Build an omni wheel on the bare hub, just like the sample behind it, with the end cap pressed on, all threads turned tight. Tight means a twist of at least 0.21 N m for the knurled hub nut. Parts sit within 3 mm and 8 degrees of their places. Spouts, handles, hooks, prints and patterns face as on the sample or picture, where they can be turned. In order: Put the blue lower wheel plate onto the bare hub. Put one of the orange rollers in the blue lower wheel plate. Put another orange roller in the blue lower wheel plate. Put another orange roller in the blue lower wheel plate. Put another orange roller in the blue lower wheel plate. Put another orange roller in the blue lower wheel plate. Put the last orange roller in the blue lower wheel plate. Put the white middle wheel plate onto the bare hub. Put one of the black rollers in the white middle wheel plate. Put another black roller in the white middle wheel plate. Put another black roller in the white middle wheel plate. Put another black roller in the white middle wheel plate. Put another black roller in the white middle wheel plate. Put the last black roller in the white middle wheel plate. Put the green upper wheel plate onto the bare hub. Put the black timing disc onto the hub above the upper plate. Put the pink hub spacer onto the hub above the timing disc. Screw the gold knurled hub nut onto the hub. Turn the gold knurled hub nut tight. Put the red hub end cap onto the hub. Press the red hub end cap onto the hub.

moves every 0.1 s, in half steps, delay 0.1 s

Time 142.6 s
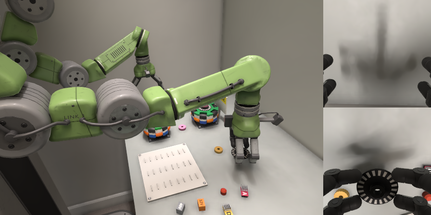C531 R542611369501600500486500401032t518476630i518524629m482527630r482473630e471549340 L470608472500600500403500476114t518565647i518435647m482435647r482565646e410562426

R399472577500504502500
R397476579500504502500
R397478579500504504500
R397480577500506504500
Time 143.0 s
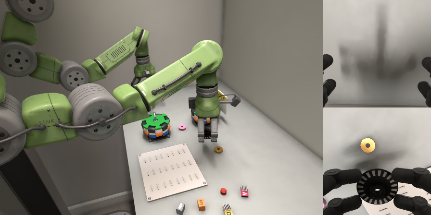C531 R520606386501600500483500401032t518476630i518524629m482527630r482473630e457552343 L470608472500600500403500476114t518565647i518435647m482435647r482565646e410562426

R395482577500506502500
R395484579500504502500
R397486579500504502500
R401488575500504502500
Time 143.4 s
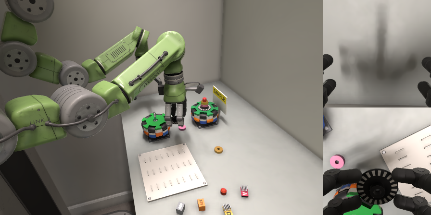C531 R495601405501600499479499402032t518476630i518524629m482527630r482473630e445552348 L470608472500600500403500476114t518565647i518435647m482435647r482565646e410562426

R409488569502504502500
R432496551
R458504528
R482504510
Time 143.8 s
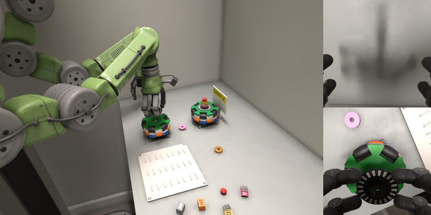C531 R481600416501600499477500403032t518476630i518524629m482527630r482473630e442553351 L470608472500600500403500476114t518565647i518435647m482435647r482565646e410562426

hold
hold
R502500496502504502500
R504500496i500495499
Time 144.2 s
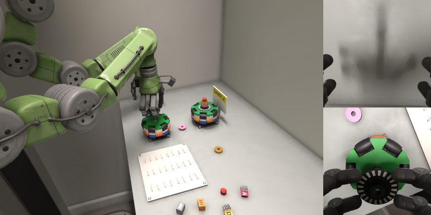C531 R480601417500600500476500403032t518476630i518524629m482527630r482473630e441553352 L470608472500600500403500476114t518565647i518435647m482435647r482565646e410562426

R504502496
R500502498500502500500
R498502498
R498504498
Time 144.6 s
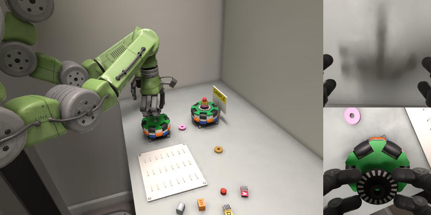C531 R481601417499600500474500403032t518476630i518524630m482527630r482473630e442553352 L470608472500600500403500476114t518565647i518435647m482435647r482565646e410562426

R500506498
R500506498
R498508498m500490496
R498514498
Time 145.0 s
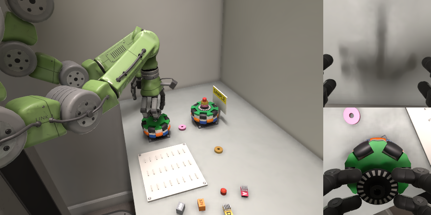C531 R481603417499600500474500403032t518476630i518524630m482527630r482473630e442554352 L470608472500600500403500476114t518565647i518435647m482435647r482565646e410562426

R498522498
R500526498
R500526496i500496498
R498522496
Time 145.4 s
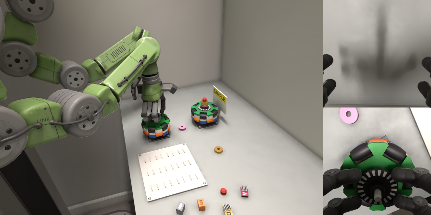C531 R481609417499600500474500403032t518476630i518524630m482527630r482473630e442557351 L470608472500600500403500476114t518565647i518435647m482435647r482565646e410562426

R498516498
R500508498
hold
R498500498
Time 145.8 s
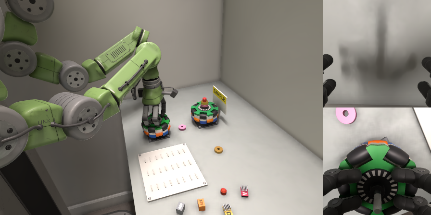C531 R481611417499600500474500403032t518476630i518524629m482527630r482473630e441558351 L470608472500600500403500476114t518565647i518435647m482435647r482565646e410562426

Rr500510496
hold
Rt500502499i500497499m500493497r500507497
R498498498t500501500i500499500m500497499r500503499
Rt500499500i500501500m500501500r500499500
Rt500498500
R500494498i500502500m500502500r500498500e500490500 Le500502500
R500478498500498500500t500497500i500503500m500501500
